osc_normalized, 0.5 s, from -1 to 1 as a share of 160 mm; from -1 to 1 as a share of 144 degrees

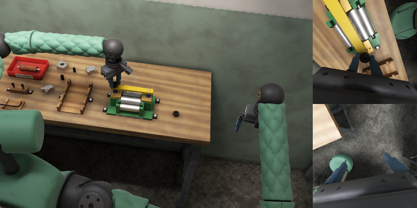R 510 -714 235, 0 0 -100, 0 -100 0, 110. L 676 -97 144, 0 0 -100, -82 57 0, 29. Base. Camera -305 -482 1228, 64 12 -76, 25 -97 6

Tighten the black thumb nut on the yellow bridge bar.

[0.000, 0.000, 0.000, 0.000, 0.000, 0.000, -1.00, 0.002, 0.000, -0.002, 0.000, 0.000, -0.406, 0.69, 0.000, 0.000, 0.000]
